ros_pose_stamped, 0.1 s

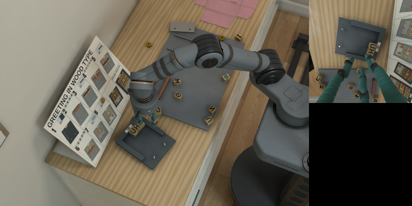R 560 195 92, 0 0 -100, 74 68 0, 44. Base. Camera 142 825 1644, 24 -40 -88, -91 -41 -6
pose: {position: {x: 0.5598, y: 0.1948, z: 0.0919}, orientation: {x: 0.403, y: 0.915, z: 0.002, w: 0.000}}
gripper: {position: 0.0437}
base: {forward: 0.0000, left: 0.0000, turn_left: 0.000}

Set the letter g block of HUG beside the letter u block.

pose: {position: {x: 0.5588, y: 0.1677, z: 0.0897}, orientation: {x: 0.178, y: 0.984, z: 0.002, w: 0.000}}
base: {forward: 0.0000, left: 0.0001, turn_left: 0.000}
